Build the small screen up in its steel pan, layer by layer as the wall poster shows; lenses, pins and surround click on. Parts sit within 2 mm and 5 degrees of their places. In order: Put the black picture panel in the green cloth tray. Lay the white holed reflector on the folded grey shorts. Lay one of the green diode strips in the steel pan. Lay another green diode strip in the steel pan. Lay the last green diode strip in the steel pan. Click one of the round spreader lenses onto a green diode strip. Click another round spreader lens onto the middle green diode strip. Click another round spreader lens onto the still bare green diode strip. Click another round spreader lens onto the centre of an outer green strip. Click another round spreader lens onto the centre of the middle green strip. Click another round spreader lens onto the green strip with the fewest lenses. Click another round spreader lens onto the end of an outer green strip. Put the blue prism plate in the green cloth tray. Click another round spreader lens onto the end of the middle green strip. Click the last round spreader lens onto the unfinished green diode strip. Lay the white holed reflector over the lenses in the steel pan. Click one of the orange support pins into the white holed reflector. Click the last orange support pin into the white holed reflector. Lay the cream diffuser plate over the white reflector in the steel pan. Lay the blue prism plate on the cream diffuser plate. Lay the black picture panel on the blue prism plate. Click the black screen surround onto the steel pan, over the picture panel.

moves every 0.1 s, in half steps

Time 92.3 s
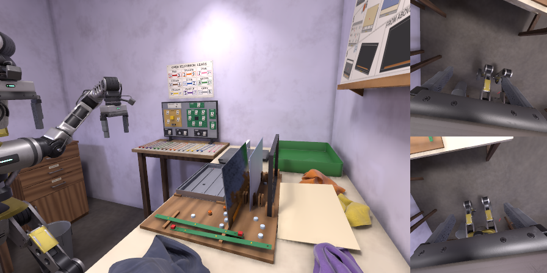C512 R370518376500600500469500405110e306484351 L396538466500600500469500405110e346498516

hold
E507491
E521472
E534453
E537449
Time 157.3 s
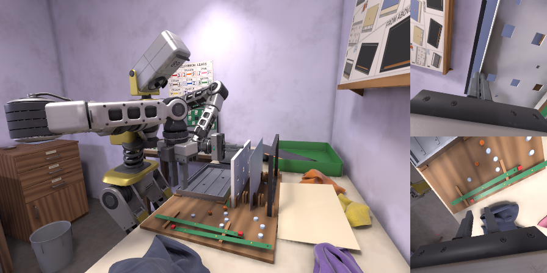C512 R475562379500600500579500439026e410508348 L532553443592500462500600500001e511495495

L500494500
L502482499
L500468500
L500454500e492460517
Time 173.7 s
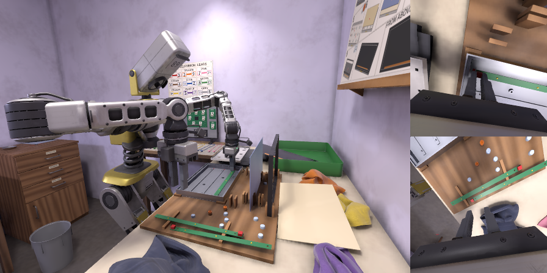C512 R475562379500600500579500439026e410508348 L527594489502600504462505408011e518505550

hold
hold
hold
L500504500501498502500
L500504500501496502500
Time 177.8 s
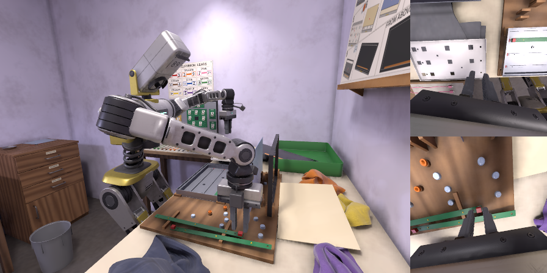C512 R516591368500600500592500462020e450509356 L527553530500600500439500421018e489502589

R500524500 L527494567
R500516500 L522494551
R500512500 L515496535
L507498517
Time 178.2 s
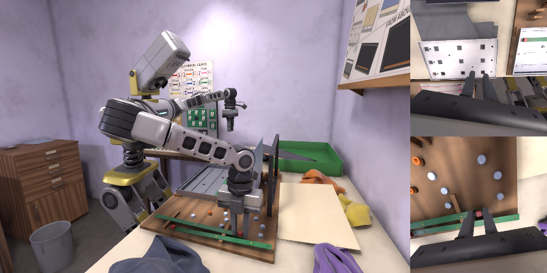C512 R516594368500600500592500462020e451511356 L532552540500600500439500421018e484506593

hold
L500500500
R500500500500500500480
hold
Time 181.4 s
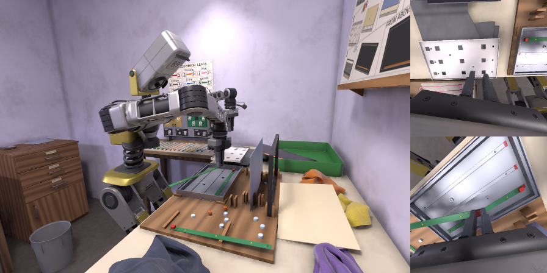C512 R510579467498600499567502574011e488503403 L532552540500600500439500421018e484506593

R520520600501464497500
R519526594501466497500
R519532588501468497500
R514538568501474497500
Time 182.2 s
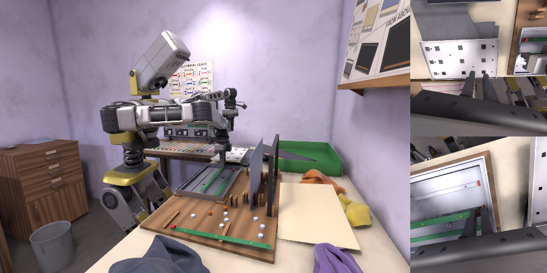C512 R515591494500600500538500592011e491515430 L532552540500600500439500421018e484506593

hold
hold
hold
R500502500
R500504500
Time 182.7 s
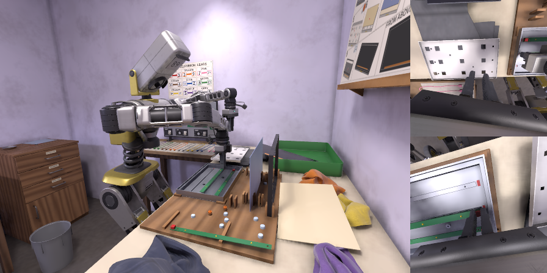C512 R516592494500600500539500592011e491516430 L532552540500600500439500421018e484506593

R498508501
R498510501502500499500
R500508500
R500506500
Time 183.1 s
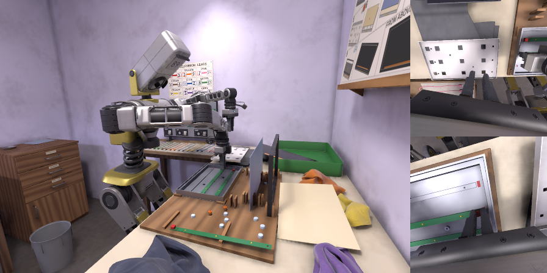C512 R515594494500600501539499592011e491517429 L531552540500600500439500421018e484506593

hold
hold
R500502500500502500500
hold
R500502500500500500500
hold
R500502500500498500500
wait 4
R500502500500500500500
hold
hold
R500502500500500500510
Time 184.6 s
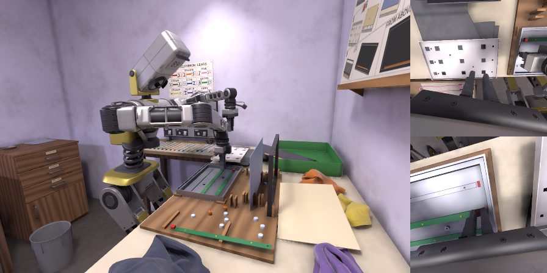C512 R515594494500600501538499592011e491517430 L531552540500600500439500421018e484506593

R500502500500500500507
hold
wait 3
R501498502
R501488502
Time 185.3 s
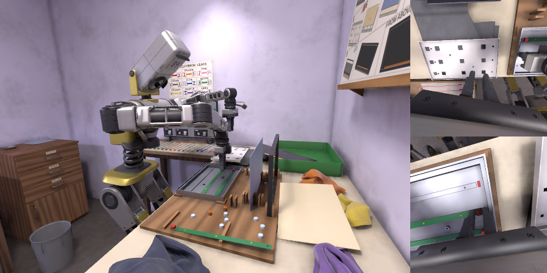C512 R515594494500600500538500592018e491517430 L532552540500600500439500421018e484506593

R500476500500496500511
R499468498500492500500
R498470496500484500500
R498476496500474500500
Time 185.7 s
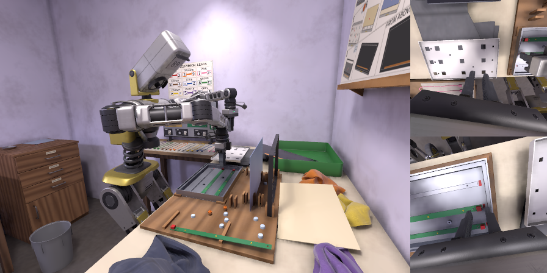C512 R515588494500600501533499595029e491514428 L532552540500600500439500421018e484506593

R497482493500466500500
R498488490500464500500
R497490488499462498500
R497490488499462498500
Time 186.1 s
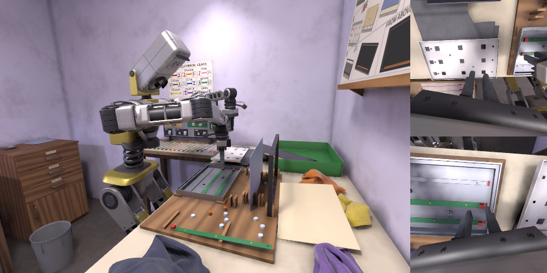C512 R514585492501600500507500600029e491512426 L532552540500600500439500421018e484506593

R496490486500462500500
R495492483500464500500
R494492481498464501500
R495492478498462501500
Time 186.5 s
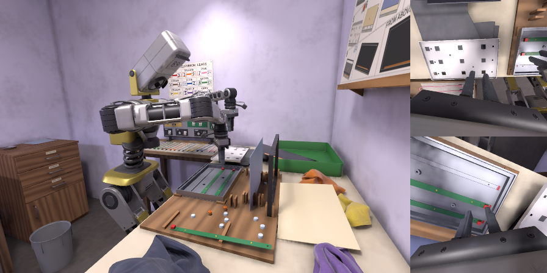C512 R514583489501600500479500598029e491511422 L532552540500600500439500421018e484506593

R494494476500462500500
R493496475500464500500
R492496473500464500500
R493496468498462501500
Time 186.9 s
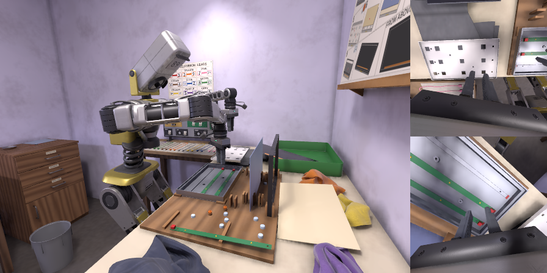C512 R512582483501600500453500588029e491510416 L532552540500600500439500421018e484506593

R493496464498462501500
R492496462500462500500
R491498460500464500500
R491500458500464500500
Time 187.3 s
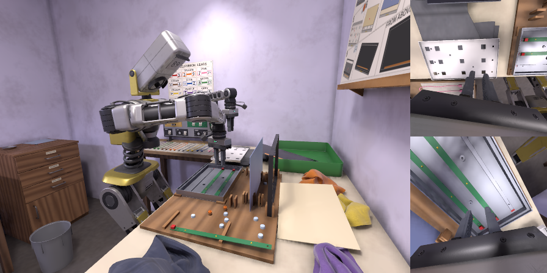C512 R510581475501600500430501572029e490509408 L532552540500600500439500421018e484506593

R492500456498464501500
R490500452498462501500
R488502448497462499500
R489504446500464500500e482492449
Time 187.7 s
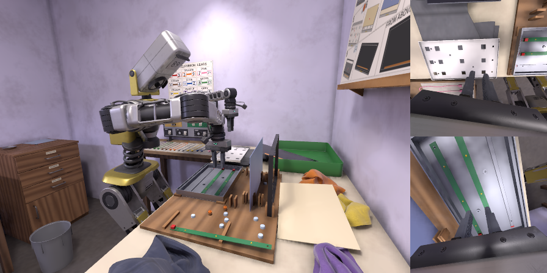C512 R508581465501600499413501549029e487508399 L532552540500600500439500421018e484506593

R490504443500464500500
R489504439498462501500
R488504438498462501500
R488506433498464501500
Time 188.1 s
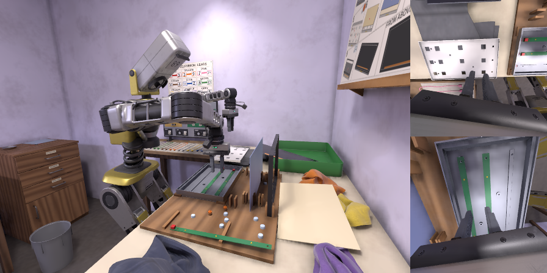C512 R506582452501600499403501524029e482507387 L532552540500600500439500421018e484506593

R489506430498464501500
R489506429500462500500 L500500500
R489506429499462498500
R488508427497462499500
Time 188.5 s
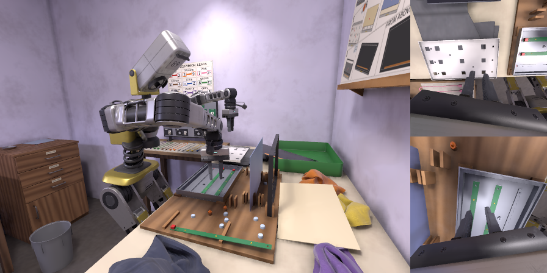C512 R503583437502600499400502496029e474508375 L532552540500600500439500421018e484506593

R489508424498462501500
R488506422498464501500e448498451
R487506420498464501500e445496454
R488506422497462499500e441500454
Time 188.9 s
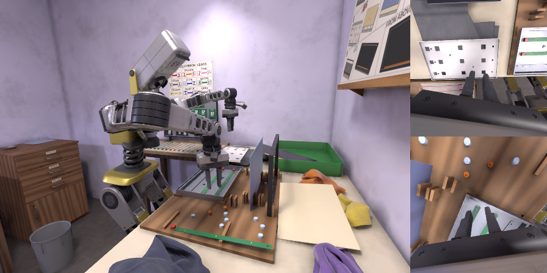C512 R501585421502600499405502469029e462507364 L532552540500600500439500421018e484506593

R488506422497462499500e441500460
R489504420498462501500
R488504422498462501500
R488504422498462501500
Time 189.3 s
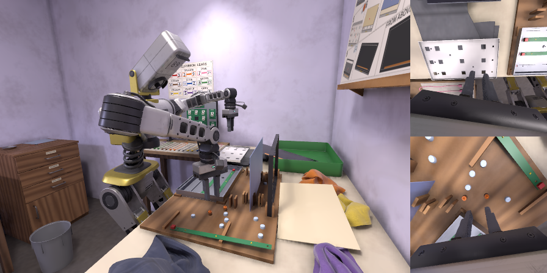C512 R498586404503600499417502444029e449508355 L532552540500600500439500421018e484506593

R488504422497462499500
R489502424497462499500
R489502424497462499500
R488500427497464499500
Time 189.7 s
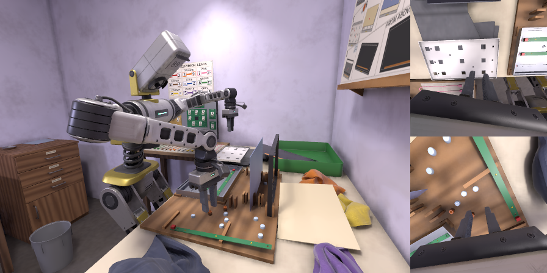C512 R496586387504600498436502423029e436510350 L532552540500600500439500421018e484506593

R487500429498464501500
R488498433498464501500
R491498445497470499500e470498496
R494498461497480499500
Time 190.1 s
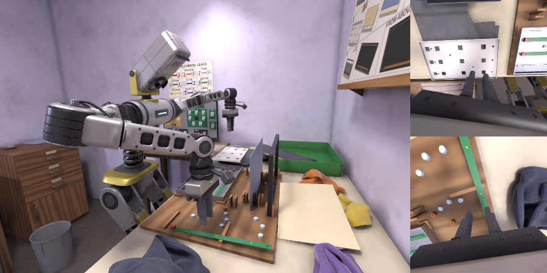C512 R493586374505600499457501410029e426511348 L532552540500600500439500421018e484506593

R497500477498488501500
hold
hold
hold
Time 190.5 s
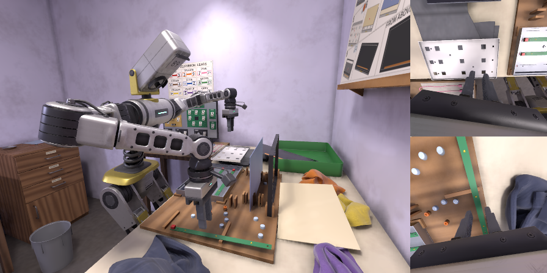C512 R493586371505600498462500408029e425511348 L532552540500600500439500421018e484505593

R501508502
R499518503
R498530501
R500536500
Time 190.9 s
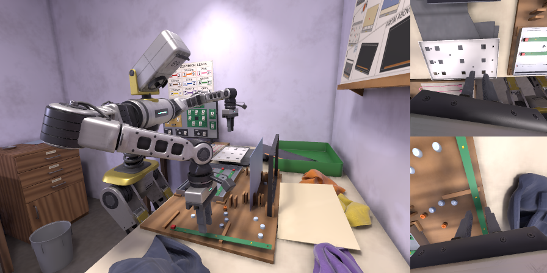C512 R493591371504600498462500408029e426512348 L532552540500600500439500421018e484505593

R500532500
R500524500
R500516500
R500510500
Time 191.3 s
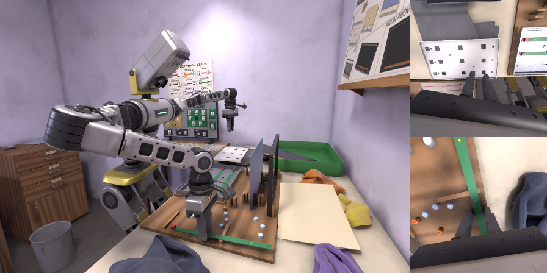C512 R493596371505600498462500408029e428513348 L532552540500600500439500421018e484505593

hold
hold
R500500500500500500471
hold
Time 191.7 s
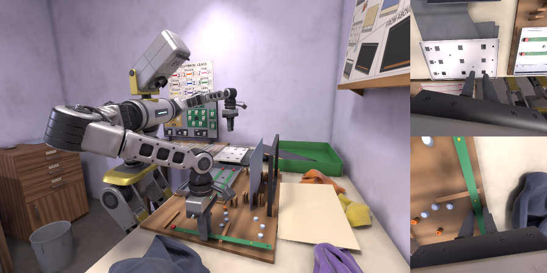C512 R493596371505600498462500408015e428513348 L532552540500600500439500421018e484505593

hold
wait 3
R500498500
R501492502500502500500
R500482504500504500500
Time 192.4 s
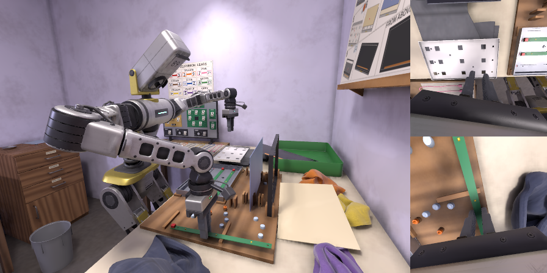C512 R493595371505600498461500408015e428513348 L532552540500600500439500421018e484505593

R500468515500510500500
R499456527502518499500
R499452544502526499500
R500454559502534499500
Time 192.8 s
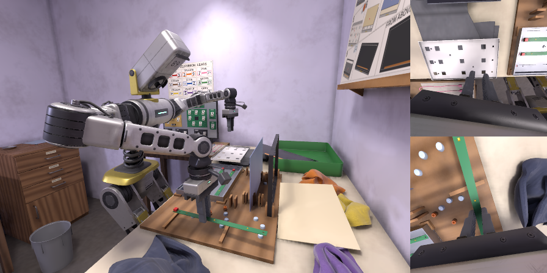C512 R493586378505600498447501415015e427511348 L531552540500600500439500421018e484505593

R501460572501536502500e534478507
R501466578501536502500e547476512
R502470584503538501500e553478516
R502476589502538499500e556480517
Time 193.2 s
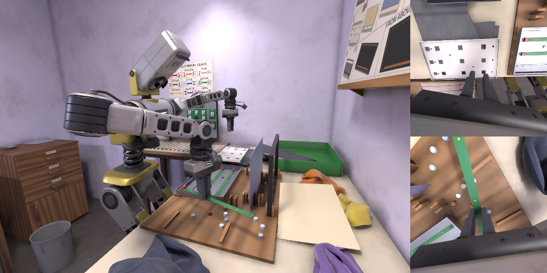C512 R493579395504600498426501433015e436507350 L532552540500600500439500421018e484506593

R499480594502538499500e566478526
R499484598503538501500
R500488600503538501500
R499492603503540501500
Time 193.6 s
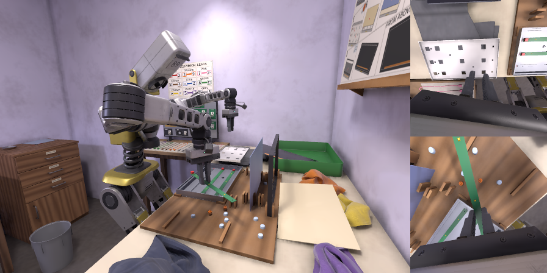C512 R493575416503600497410501456015e452503357 L532552540500600500439500421018e484506593

R500494605504540500500
R499498607504538500500
R498502606503538501500e578488575
R498504606502538499500
